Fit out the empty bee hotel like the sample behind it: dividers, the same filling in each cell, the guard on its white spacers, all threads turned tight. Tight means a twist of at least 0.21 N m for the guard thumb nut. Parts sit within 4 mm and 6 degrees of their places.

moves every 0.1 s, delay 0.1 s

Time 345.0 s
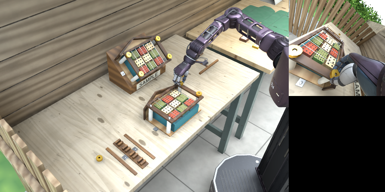C542 R547737539500600501415501447020t510523606i520555605m502558605r492534556l482533550e614672593

R499500500500525501500
R499500500500519501500t515524493
R499500501500513500500t517524493
R499500501500509500500
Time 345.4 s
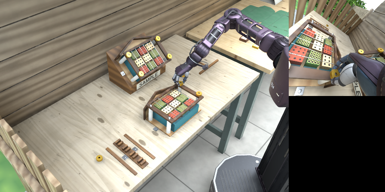C542 R547737539500600500404500472019t507524606i521555605m502557604r492534556l482533550e613673593

R499500501500508500500t516524492
R500500500500509500500m501489495
R500500499500500500500
hold
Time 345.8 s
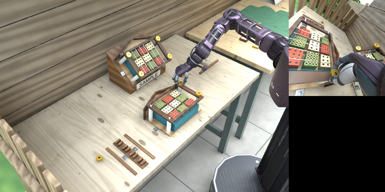C542 R547737539500600500401500484020t514523607i521555605m502556604r492534556l482533550e613673592

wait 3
R500498500t507523493i498490497m501490496
Rt503510498i499495499m501496499
R500497499t500499500i500501500m500501500
R500495499t501497500i500503500m500503500
